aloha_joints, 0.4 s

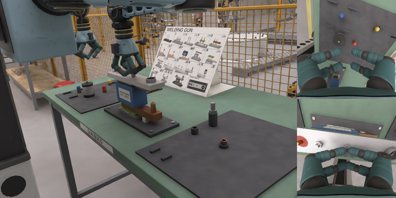R joints 83 22 -96 120 -100 86 1, 314 -4 151, 0 0 -100, 14 -99 0, 3, tips 19 -8 109, 19 11 109, -19 4 107, -19 -5 107. L joints 95 98 -104 129 -97 83 47, 335 379 164, 0 0 -100, 97 25 0, 18, tips 19 17 109, 19 -17 109, -19 -16 109, -19 17 109. Torso joints 802. Base. Camera -129 -778 381, 52 79 -33, 81 -58 -9
[1.659, 1.706, -1.823, 2.260, -1.693, 1.450, 0.820, 0.16, 0.019, 0.017, 0.109, 0.019, -0.017, 0.109, -0.019, -0.016, 0.109, -0.019, 0.017, 0.109, 1.451, 0.379, -1.679, 2.103, -1.750, 1.494, 0.026, 0.03, 0.019, -0.008, 0.109, 0.019, 0.011, 0.109, -0.019, 0.004, 0.107, -0.019, -0.005, 0.107, 0.802, 0.000, 0.000, 0.000]

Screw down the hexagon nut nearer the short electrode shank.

[1.660, 1.708, -1.822, 2.266, -1.694, 1.452, 0.824, 0.16, 0.019, 0.017, 0.109, 0.019, -0.017, 0.109, -0.019, -0.016, 0.108, -0.019, 0.016, 0.109, 1.378, 0.327, -1.618, 2.036, -1.786, 1.554, 1.096, 0.00, 0.019, 0.005, 0.098, 0.019, -0.008, 0.092, -0.019, -0.010, 0.093, -0.019, 0.008, 0.094, 0.801, 0.000, 0.000, 0.000]
